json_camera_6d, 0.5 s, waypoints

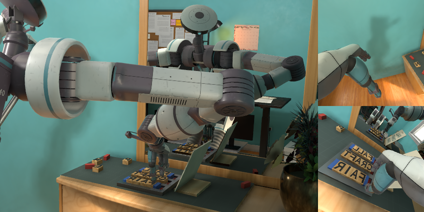R -4 285 1636, -3 98 18, 45 -14 88, 33, tips 21 21 153, 21 95 154, 8 54 92. L -601 -183 1879, -3 98 17, -25 16 -95, 119, tips 22 14 152, 30 -130 154, 6 -130 154. Camera 649, 3 -98 -17
{"right": {"position": [-0.004, 0.285, 1.636], "rotation": [-0.891, -0.106, 0.441, 0.453, -0.144, 0.880], "gripper": 0.033, "thumb": [0.021, 0.021, 0.153], "index": [0.021, 0.095, 0.154], "middle": [0.008, 0.054, 0.092]}, "left": {"position": [-0.601, -0.183, 1.879], "rotation": [0.967, 0.070, -0.245, -0.253, 0.159, -0.954], "gripper": 0.119, "thumb": [0.022, 0.014, 0.152], "index": [0.030, -0.130, 0.154], "middle": [0.006, -0.130, 0.154]}}

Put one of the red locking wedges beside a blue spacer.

{"right": {"position": [0.120, 0.151, 1.646], "rotation": [-0.770, -0.117, 0.627, 0.637, -0.116, 0.762], "gripper": 0.039, "thumb": [0.021, 0.017, 0.153], "index": [0.021, 0.099, 0.154], "middle": [0.008, 0.054, 0.093]}, "left": {"position": [-0.602, -0.184, 1.879], "rotation": [0.967, 0.070, -0.245, -0.253, 0.159, -0.954], "gripper": 0.119, "thumb": [0.022, 0.014, 0.152], "index": [0.030, -0.130, 0.154], "middle": [0.006, -0.130, 0.154]}}
